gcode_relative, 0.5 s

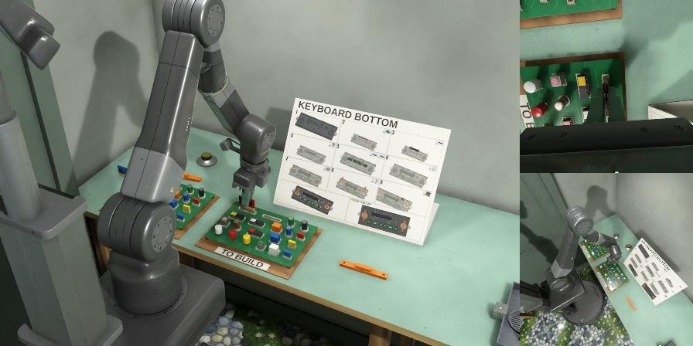R 484 -5 52, 0 17 -99, 100 -1 0, 5. Base. Camera -631 -663 1039, 72 40 -57, 47 -88 -2

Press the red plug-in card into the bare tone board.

G91 G1 X0.8 Y0.3 Z-9.0 A0.0 B0.0 C0.0 S0.4
